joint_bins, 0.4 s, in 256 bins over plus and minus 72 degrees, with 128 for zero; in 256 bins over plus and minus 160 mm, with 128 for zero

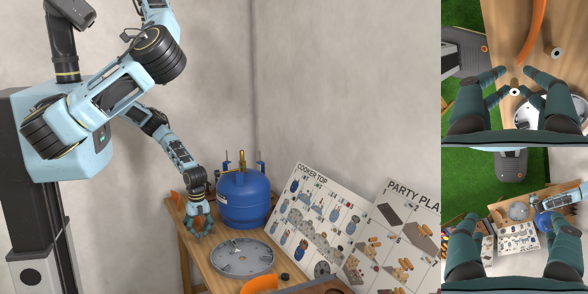R joints 118 2 -63 89 -59 115 -169, 282 48 1338, 0 0 -100, 0 100 0, 112, tips 19 -66 131, 19 66 131, -19 66 131, -19 -66 131. L joints 42 48 -88 98 50 -63 -107, 359 208 746, 0 0 -100, 97 22 0, 26, tips 19 21 131, 19 -21 131, -19 -14 129, -19 14 129. Torso joints 786. Base. Camera 371 -1014 1466, 7 95 -31, 99 -9 -5

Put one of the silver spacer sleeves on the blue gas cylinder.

128 128 128 128 128 128 128 255 128 128 128 128 128 128 128 128 128 128 128 128 142 142 133 153 141 111 130 58 128 128 128 128 128 128 128 128 128 128 128 128 128 128 128 128
